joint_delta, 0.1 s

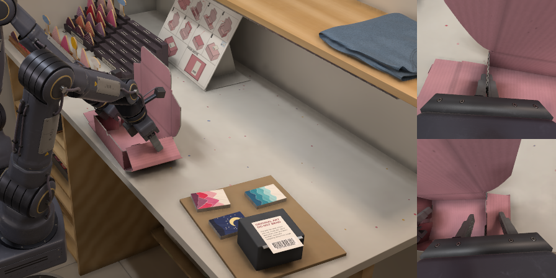R joints -32 12 -12 117 -31 32 40, 453 -111 78, 46 14 -87, 4 -99 -14, 56. L joints -50 27 -33 124 -92 18 105, 487 117 24, 66 3 -75, 3 -100 -1, 2. Torso joints 357. Base. Camera -262 -1525 1043, 46 72 -52, 85 -53 2

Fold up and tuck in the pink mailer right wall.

R499481510486520537483460 L501507499497497504504501 B500500500
